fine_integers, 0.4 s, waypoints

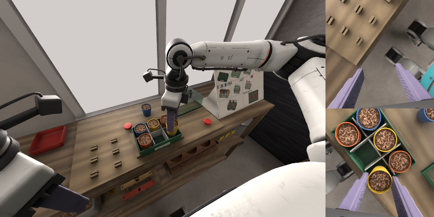R 399 -183 909, 0 0 -100, 74 -67 0, 50. L 274 136 950, 0 0 -100, -67 -74 0, 70. Base. Camera 147 -33 1245, 69 -29 -66, -39 -92 0
39877,-18282,90912,28713,12688,-8,5019,27362,13641,94967,29293,-11351,-33,7019,0,0,0

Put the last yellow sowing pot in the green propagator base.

39885,-18270,87642,28761,12714,79,7019,27365,13639,94968,29294,-11351,-36,7019,5,0,0
